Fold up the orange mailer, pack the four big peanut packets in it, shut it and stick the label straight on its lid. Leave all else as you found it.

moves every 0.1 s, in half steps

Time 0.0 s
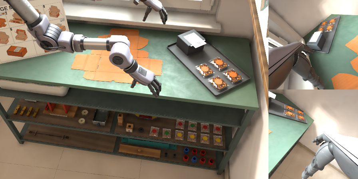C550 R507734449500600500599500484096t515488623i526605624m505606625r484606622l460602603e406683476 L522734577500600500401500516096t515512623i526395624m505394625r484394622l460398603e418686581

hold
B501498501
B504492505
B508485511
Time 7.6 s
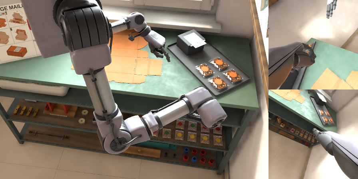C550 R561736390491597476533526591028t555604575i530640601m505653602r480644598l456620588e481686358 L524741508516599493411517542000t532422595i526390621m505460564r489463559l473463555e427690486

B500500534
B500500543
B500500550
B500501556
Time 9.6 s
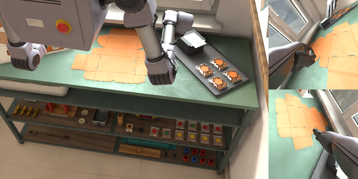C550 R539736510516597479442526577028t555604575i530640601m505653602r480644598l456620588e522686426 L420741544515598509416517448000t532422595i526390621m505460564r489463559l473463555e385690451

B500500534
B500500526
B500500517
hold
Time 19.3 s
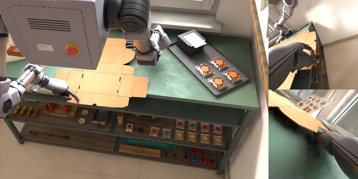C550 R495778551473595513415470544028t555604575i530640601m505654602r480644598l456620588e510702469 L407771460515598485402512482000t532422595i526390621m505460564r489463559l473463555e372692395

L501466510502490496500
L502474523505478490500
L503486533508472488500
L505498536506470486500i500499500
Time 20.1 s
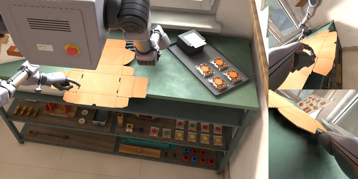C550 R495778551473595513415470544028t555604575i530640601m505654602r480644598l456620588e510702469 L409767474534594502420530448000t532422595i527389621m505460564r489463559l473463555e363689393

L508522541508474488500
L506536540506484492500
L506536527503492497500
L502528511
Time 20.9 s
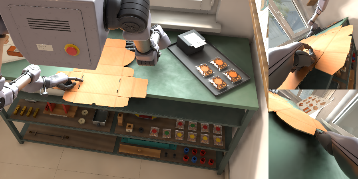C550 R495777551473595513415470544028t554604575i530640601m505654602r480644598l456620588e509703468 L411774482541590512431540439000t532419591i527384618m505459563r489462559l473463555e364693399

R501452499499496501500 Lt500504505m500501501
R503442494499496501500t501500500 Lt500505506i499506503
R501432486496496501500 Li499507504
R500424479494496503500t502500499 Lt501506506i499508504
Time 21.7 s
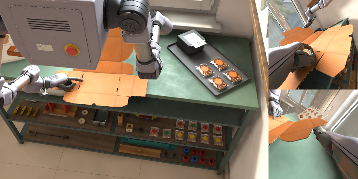C550 R493746540470595505413470540028t555604574i530641601m505654602r480644598l456620588e512708453 L411774482542590513432541440000t533421594i527384619m505460564r489463559l473463555e363694399

R492424429487490506500t500500501 Lt500507506i499514506m500500501
R491432422485488508500 Li498515506
R490442417484486509500i500503496 Li498516506
R490452412483486508500i500504495 Lt500507507
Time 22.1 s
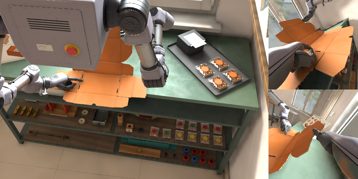C550 R490731522465594493412470536028t556604575i530640601m505654602r480644598l456620588e517709442 L411774482543589513432542440000t533421593i527385619m505460564r489463559l473463555e363694399

R489464407483486508500t501500500 Li498517506
R490472402483486508500i501504494 Li498518506
R490484402487488506500i501504494 Lt500507507i498519506
R488494397488488505500t498501500i500504494 Lm500499501
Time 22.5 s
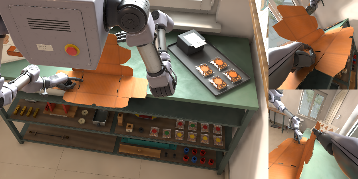C550 R487725500463591479410470530029t557603575i530641599m505654602r480644598l456620588e525707427 L411774482543589513432542440000t533422594i527386620m505460564r489463559l473463555e363694399

R488506397490488504500t499500500i500503493l500499500 Lt500507507i498520506
R490518399494488503500 Li498521506
R490530399497490503500i500502495 Li498522506
R489538405500492503500i500500498l499504495 Lt499507508i498522506
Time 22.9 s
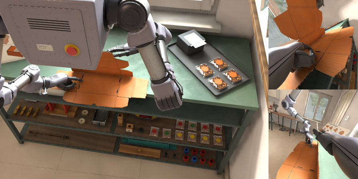C550 R483729477463589472408470525031t555604575i531644593m505654602r480644598l457618591e528702407 L411774483543589513432542440000t533422594i527387620m505459565r489463559l473463555e363694400

R489550410504492499500i500501498 Li498523506
R490558417509496498500i500500499 Li498524506m500500499
R494558430509498498500
R497554446509498498500i500499501 Li498524506
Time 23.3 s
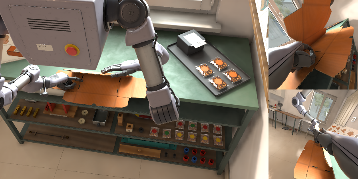C550 R481741459465590475407469520031t556604575i531646591m505654602r480644598l456620588e522696389 L411774482543589513432541440000t533422595i527387620m505459564r489463559l473463555e363694399

R497548457507498499500i500499503 Li498525506
R498542464506498497500
R500526479i500499503 Li497526506
R502510493i500499503 Lt499507506
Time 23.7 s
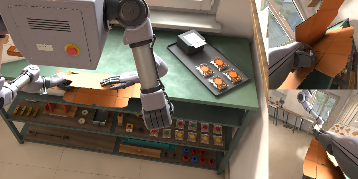C550 R479750451466592479407469518031t556604575i531645593m505654601r480644598l456620588e516693383 L411774483543589513432541440000t533422595i527387620m505459564r489463559l473463555e364694399

Ri500498503 Lt499506506i497527506
R503498503
R507472523497500500500i500498503 Li497527506
R514440552493500501500i500497504 Li497528506
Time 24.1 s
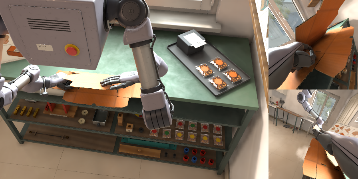C550 R480748453466591478407469519031t556604575i530644595m505654602r480644598l456620588e518694384 L411774483543589513432541440000t533422594i527388620m505459564r489463559l473463555e364694399

R520426570489500502500i500499502
R520430576489502502500i500498503
R520436585491504502500 Lt499506506
R522446590496506501500 Li497528505
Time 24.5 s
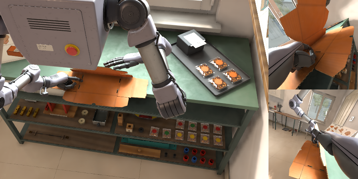C550 R484732469464589472407469522030t556604575i530643598m505654602r480644598l456620588e530698400 L411774483543589513432541439000t533422594i527389621m505459564r489463559l473463555e364694399

R523458595497508500500i500498502
R523468595500510500500i500498502
R529478592504510499500i500501499
R537488583506508497500i500502498l500499500
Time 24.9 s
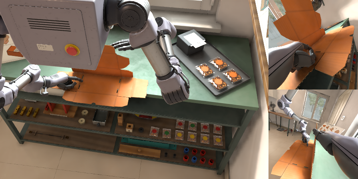C550 R490725490462589474409469528029t556604575i530641599m505654602r480644598l456620588e535701418 L412774483543590513432541439000t533422593i526390621m505459564r489463559l473463555e364694399

R544494570506508497500i500502498 Lt499507508
R552496558507508499500i500501499
R570486539507506499500l499504495 Li497526505
R584476521
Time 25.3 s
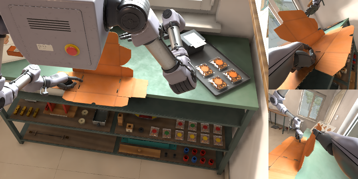C550 R502723503462590480410469532030t556604575i530644597m505654602r480644598l457618591e545696427 L412774483543590512432541439000t533421593i526390621m505459564r489463559l473463555e364694399

R561482507501502499500
R521492503
hold
Li498525505
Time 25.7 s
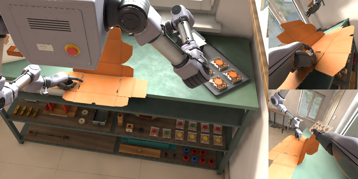C550 R510720504462591481410469532030t556604575i530644597m505654602r480644598l456620588e554690427 L412774483543589513432541439000t533421593i526391621m505459564r489463559l473463555e364694399

R500500497
R500500492 L495520494
R502500485 L495512494i498524505
R503500479 L493504493i498523505
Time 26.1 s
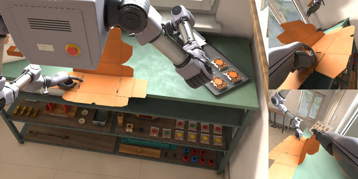C550 R510720502462591481410469532030t556604575i530644597m505654602r480644598l456620588e555688426 L412773483542590513432540439000t532424597i526394623m505459564r489463559l473463555e364693399

R500500476 L492496494t500505505
R498498477 L492482491t500503502i498520504
R501500477 L495466491t501497497i499514503
R503500476 L497446484t500495495i499507501
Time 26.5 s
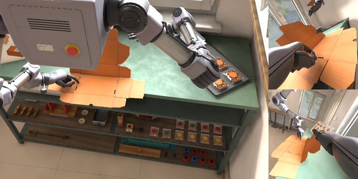C550 R510720497462591481410469532030t556604575i530644597m505654602r480644598l456620588e560682421 L411767482540591511431538439000t532427599i524412627m505459564r489463559l473463555e364691396

R503498479 L497428479t500495495i501487497
R503498479 L496420474i502480495
R501500480 L497420473t500498498i502480495
R502500487 L500448482i501489497
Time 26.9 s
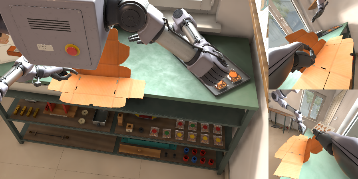C550 R511719492462591481410469532030t556604575i530644597m505654602r480644598l456620588e565675418 L410750476539591511431537438000t532422595i526392622m505459564r489463559l473463555e360681387

L500482494
Li500499499
hold
Rl500499500 L499502499
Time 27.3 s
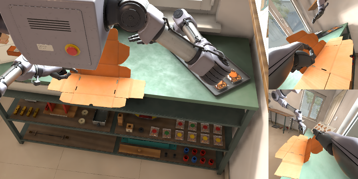C550 R511719492462591481410469532030t556604575i530644597m505654602r480644598l456620588e566674417 L410749476539591511431537438000t532422594i526391621m505459564r489463559l473463555e360680386

R500502500 Li500499500
Lt500501501
Rl499504495 Lt500511512i500501501m500500501
Lt496536527i500503502m500499504r500499502
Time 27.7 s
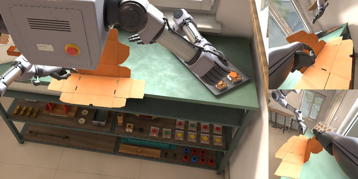C550 R511719492462591481410469532030t556604575i530644597m505654602r480644598l457618590e566674417 L410749476539591511431537438000t532427601i526390622m505459564r489463559l473463555e359680386

Lt490562531i500505503m500500506r500499504l500500502
Lt486576518m500498508r500498506l500499504
Lt486556504m500498507r500498506
Lt491534496l500499503
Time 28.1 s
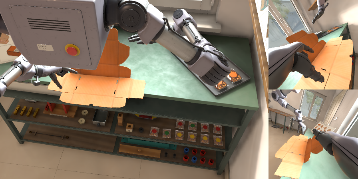C550 R511719492462591481410469532030t556604575i530644597m505654602r480644598l456620588e566674417 L410749476539591511431537439062t518503626i526395624m505457573r489460565l473463558e359680386

hold
hold
hold
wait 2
B496500500
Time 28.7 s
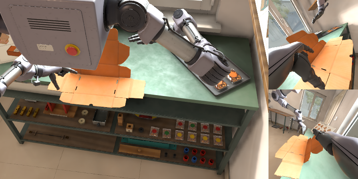C550 R511719492462591481410469532030t556604575i530644597m505654602r480644598l456620588e566674417 L410749476539591511431537439071t515512623i526395624m505457574r489460566l473462559e359680386

B489500500
B479500499
B469500499
B460501499
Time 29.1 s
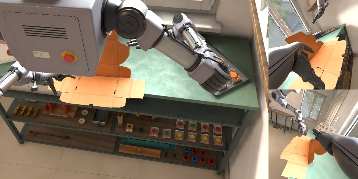C550 R509719482462591481410469532030t556604575i530644597m505654602r480644598l456620588e565674409 L409749466539591511430537439071t515512623i526395624m505457574r489460566l473462559e358680378

B453501499
B447500498
B442500498
B437501498
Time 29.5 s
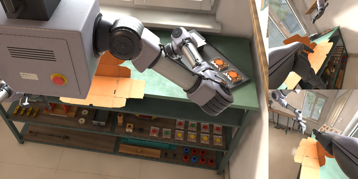C550 R506719457462591481411469533030t556604575i530644597m505654602r480644598l456620588e561674386 L405749442539591511430537439071t515512623i526395624m505457574r489460566l473462559e354680355

B434501498
B432501498
B433501498
Rl500499500 B433501498
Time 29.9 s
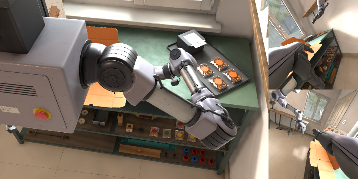C550 R502719427462591482411469533030t556604575i530644597m505654602r480644598l456620588e556674356 L401749413539591511430537440071t515512623i526395624m505457574r489460566l473462559e349680327

B436500498
B440500499
Rl499504495 B445501499
B450501499
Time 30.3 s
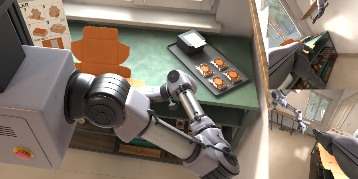C550 R498719401462591482411469534030t556604575i530644597m505654602r480644598l457618590e552674328 L397749387539591510429537440071t515512623i526395624m505457574r489460566l473462559e345680300

B457500498
B466500499
B474500499
B484500500
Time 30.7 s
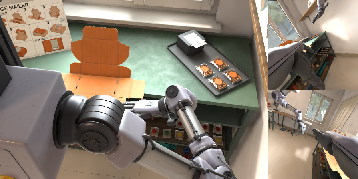C550 R496719387462591482411469534030t556604575i530644597m505654602r480644598l456620588e549674312 L395749373539591510429537440071t515512623i526395624m505457574r489460566l473462559e342680285

hold
hold
hold
hold
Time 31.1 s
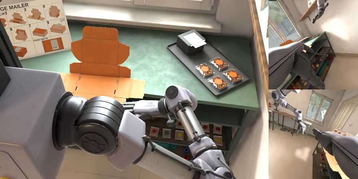C550 R496719387462591482411469534030t556604575i530644597m505654602r480644598l456620588e549674311 L395749373539591510429537440071t515512623i526395624m505457574r489460566l473462559e342680284

hold
hold
hold
hold
R500502500 L500502500
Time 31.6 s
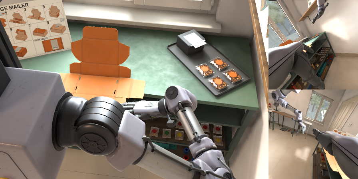C550 R496719387462591482411469534030t556604575i530644597m505654602r480644598l456620588e549674311 L395749373539591510429537440071t515512623i526395624m505457574r489460566l473462559e342680284

R500508500e500508500 L500508500e500508500
R500518500e500518500 L500518500e500520500
R500530500e503528500 L500530500e500530500
R500540500e500540500 L500540500e500540500
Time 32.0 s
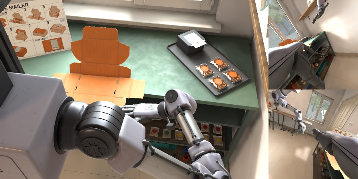C550 R496725387462591482411469534030t556604575i530644597m505654602r480644598l456620588e549678311 L395754373539591510429537440071t515512623i526395624m505457574r489460566l473462559e342684284

R500548500e494548500 L500546500e501544501
R500552500e490554498 L500552500e503546503
R500546500e494548500 L500548500e501544501
R500542500e499542501 L500542500e500542500
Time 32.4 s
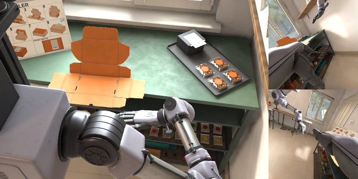C550 R496735387462591482411469534030t556604575i530644597m505654602r480644598l456620588e548689311 L395765373539591510429537440071t515512623i526395624m505457574r489460566l473462559e343693284

R500540500l500499500e500540500 L500540500e500540500
R500538500e501538501 L500538500e500540500
R500540500e500540500 L500538500e500540500
R500538500l499504495e501538501 L500538500e500540500
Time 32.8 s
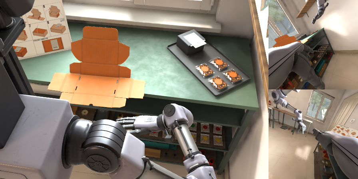C550 R496744387462591482411469534030t556604575i530644597m505654602r480644598l457617591e548698311 L395773373539591510429537440071t515512623i526395624m505457574r489460566l473462559e342702284

R500540500e501540501 L500540500e500540500
R500540500e500540500 L500540500e500540500
R500542500e500542500 L500542500e500542500
R500538500e503538500 L500538500e500540500
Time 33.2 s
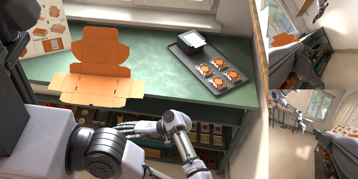C550 R496753387462591482411469534030t556604575i530644597m505654602r480644598l456620588e548707311 L395783373539591510429537440071t515512623i526395624m505457574r489460566l473462559e342711284

R500542500e500542500 L500542500e500542500
R500540500e500542500 L500540500e500540500
R500540500e500542500 L500540500e500540500
R500540500e500542500 L500542500e500542500
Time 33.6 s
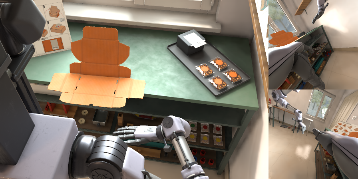C550 R496762387462591482411469534030t556604575i530644597m505654602r480644598l456620588e548716311 L395792373539591510429537440071t515512623i526395624m505457574r489460566l473462559e342720284

R500538500e503538500 L500538500e500540500
R500532500e508530500 L500530500e497538497
R500520500e510518502 L500520500e497528497
R500510500e506508500 L500510500
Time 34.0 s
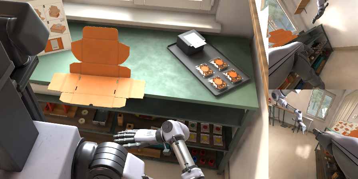C550 R496768387462591482411469534030t556604575i530644597m505654602r480644598l456620588e549723311 L395797373539591510429537440071t515512623i526395624m505457574r489460566l473462559e342728284

L500504500
hold
hold
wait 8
Rl500499500
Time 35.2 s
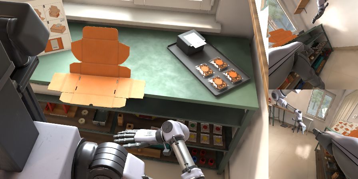C550 R496768387462591482411469534030t556604575i530644597m505654602r480644598l456620588e549723311 L395798373539591510429537440071t515512623i526395624m505457574r489460566l473462559e342729284

hold
hold
Rl499504495
B503501500
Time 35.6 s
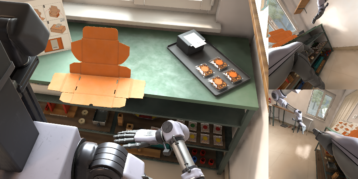C550 R496768387462591482411469534030t556604575i530644597m505654602r480644598l457618590e549723311 L395798373539591510429537440071t515512623i526395624m505457574r489460566l473462559e342729284

B508505501
B513507501
B511506501
hold
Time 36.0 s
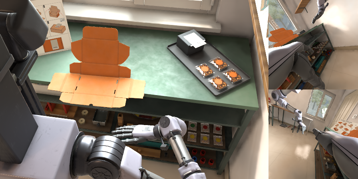C550 R493768393462591482411469534030t556604575i530644597m505654602r480644598l456620588e548723316 L392797379539591511429537440071t515512623i526395624m505457574r489460566l473462559e341729288

hold
hold
hold
hold
